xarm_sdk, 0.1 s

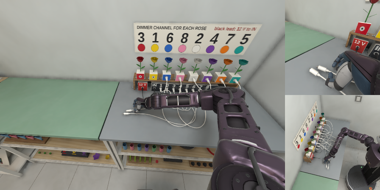R 545 -157 24, 12 54 -84, 98 -22 0, 9, tips 15 24 90, 15 55 91, 6 36 62, -9 34 55, -18 33 50. Base. Camera 127 -35 543, 67 -29 -68, -39 -92 0
arm.set_servo_cartesian([544.7, -157.4, 23.6, -179.8, -33.4, 77.5])
arm.set_gripper_position(98)
arm.move_thumb(14.7, 23.9, 90.1)
arm.move_index(14.9, 55.2, 91.4)
arm.move_middle(5.5, 36.4, 62.2)
arm.move_ring(-8.7, 34.2, 55.3)
arm.move_little(-18.2, 32.9, 50.1)
base.move(0.0, 0.0, 0.0)

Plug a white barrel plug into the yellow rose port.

arm.set_servo_cartesian([547.4, -153.7, 22.0, -179.7, -33.4, 77.3])
arm.set_gripper_position(100)
arm.move_thumb(14.8, 23.8, 90.1)
arm.move_index(14.9, 55.1, 91.4)
arm.move_middle(4.7, 36.3, 61.8)
arm.move_little(-17.9, 33.0, 50.1)
